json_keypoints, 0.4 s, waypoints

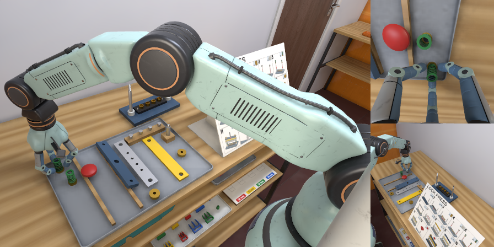R 542 385 34, 0 1 -100, 43 90 0, 29, tips 0 -23 146, 19 11 147, -19 11 147. Base. Camera -29 428 612, 57 -52 -64, -61 -79 9
{"arm": {"points": [542.6, 384.5, 153.9, 531.6, 363.1, 33.8, 552.9, 407.3, 34.0], "thumb": [0.0, -22.7, 146.5], "index": [19.4, 11.2, 146.7], "middle": [-19.3, 11.5, 146.7]}, "base": [0.0, 0.0, 0.000]}

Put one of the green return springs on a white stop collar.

{"arm": {"points": [542.6, 384.3, 149.9, 533.9, 367.5, 29.8, 551.0, 403.0, 30.0], "thumb": [0.0, -17.7, 146.5], "index": [14.3, 8.2, 146.7], "middle": [-15.3, 8.5, 146.7]}, "base": [-0.1, 0.0, 0.000]}
